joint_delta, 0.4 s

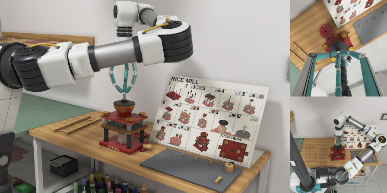R joints 116 61 -92 111 -73 103 27, 422 -234 230, 0 0 -100, -90 -43 0, 11, tips 0 -12 199, 10 6 199, -10 5 198. Torso joints 323. Base. Camera -531 -906 471, 83 50 -22, 52 -85 2

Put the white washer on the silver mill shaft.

R490503497507491489501489t500508498i489493496m510494496 B500500500
